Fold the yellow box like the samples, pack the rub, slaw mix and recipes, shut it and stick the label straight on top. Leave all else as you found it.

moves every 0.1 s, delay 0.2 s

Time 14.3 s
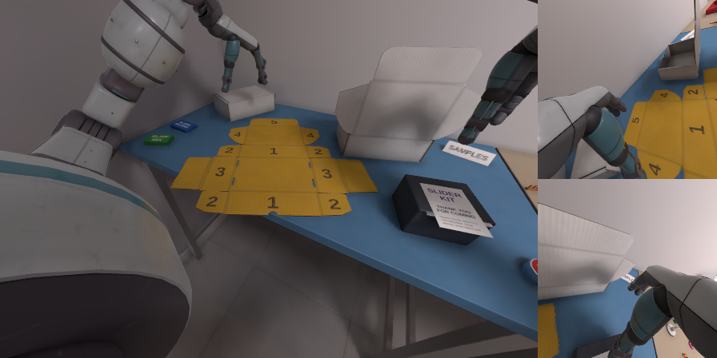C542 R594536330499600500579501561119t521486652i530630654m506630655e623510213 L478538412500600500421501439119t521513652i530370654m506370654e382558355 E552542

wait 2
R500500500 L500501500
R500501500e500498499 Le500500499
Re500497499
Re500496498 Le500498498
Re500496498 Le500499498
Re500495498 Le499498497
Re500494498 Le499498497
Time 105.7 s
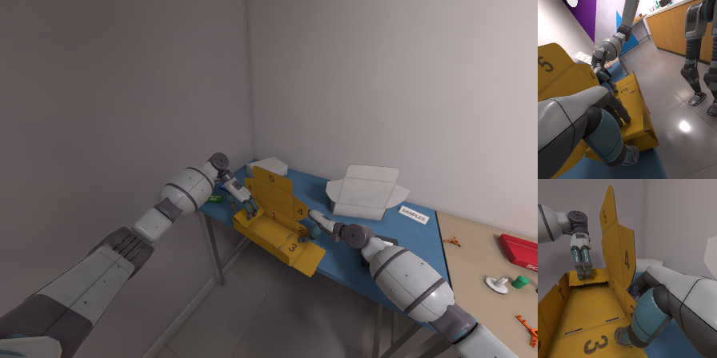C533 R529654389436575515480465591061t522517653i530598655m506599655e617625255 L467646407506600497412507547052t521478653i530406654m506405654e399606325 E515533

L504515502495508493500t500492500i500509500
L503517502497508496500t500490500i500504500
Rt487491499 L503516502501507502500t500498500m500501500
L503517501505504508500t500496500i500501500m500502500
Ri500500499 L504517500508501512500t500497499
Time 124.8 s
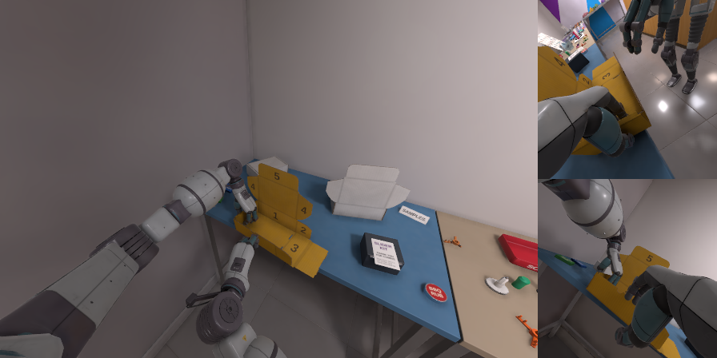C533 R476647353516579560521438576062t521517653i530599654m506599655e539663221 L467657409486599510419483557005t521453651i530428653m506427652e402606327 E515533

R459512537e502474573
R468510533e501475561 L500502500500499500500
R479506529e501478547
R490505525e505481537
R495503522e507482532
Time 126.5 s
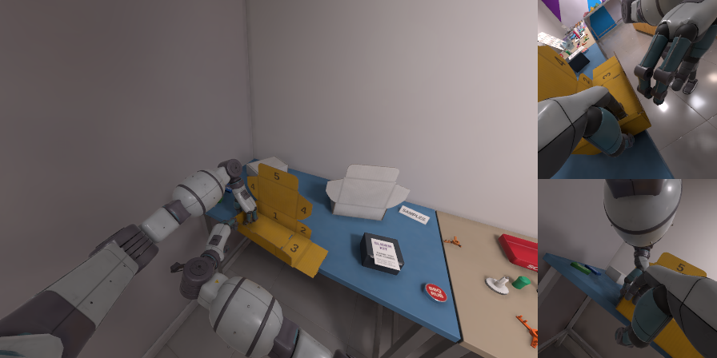C533 R455653378516579559521438576062t521517653i530599654m506599655e540645268 L467657409486599510419483556005t521453652i530429653m507427652e402606326 E515533

R503500504e507494509
R504500506e508492512
R503501506e507491512
R503501505e507492512
R503500505e507492512
R503501504e504495508
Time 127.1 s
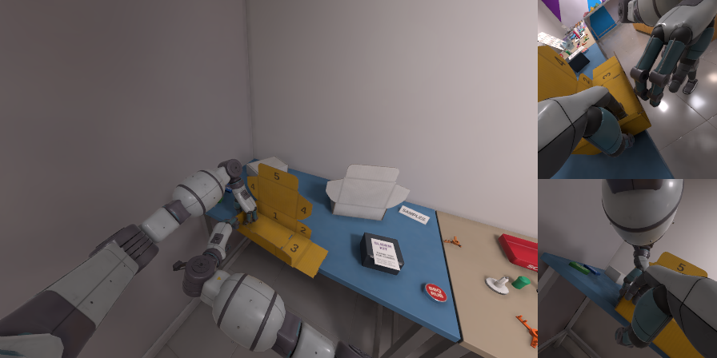C533 R456653380516579559521438576062t521517653i530599654m506599655e543643272 L467657409486599510419483556005t521453652i530429653m507428652e402606327 E515533

Re502497504
hold
hold
R498496501503504499500t500501500i500499500m500499500e496494509
R494491501507507498500t500505500i500495500m500495500e491486518
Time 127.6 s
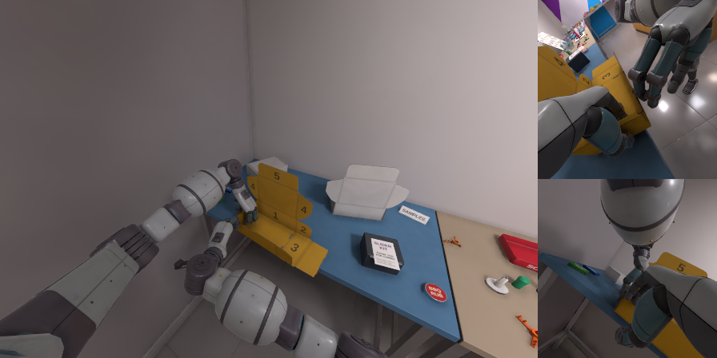C533 R456653381517578560521438576061t521517653i530599654m506597654e545640275 L467657409486599510419483556005t521453652i530429653m507428651e402606327 E515533

R493487503510509497500t500508500i500492500m500492500e487480524
R495486506510509496500t500510500i500490500m500490500e485479523 Lt500477491m500513492
R498488509510510496500t500510500i500489500m500490500e481483518
R500489511510510496500t500509500i500496500m500495500
R502492513508508496500t500502500i500496500m500497500
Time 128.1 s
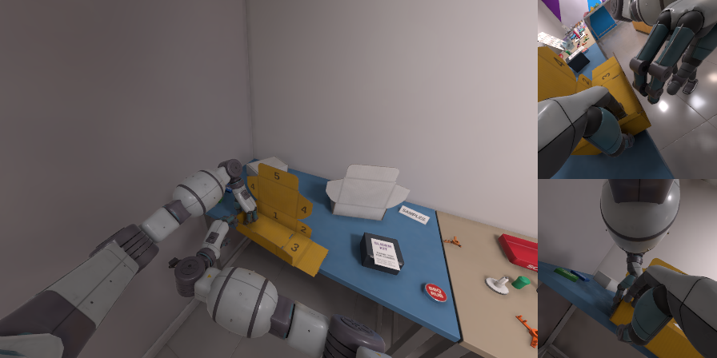C533 R455648382526570567526428565045t521525653i530591654m506589654e541634283 L467657409486599510419483556005t521453652i530429653m507428651e402606327 E515533

R505494515506506497500t500502500i500497500
R508497516504504498500i500499500
R508499515502503499500t501509498i500496499m500497499
R508500514501502499500t500502500i500499500m500499500
R507500513501502499500t500503500i500498500m500499500
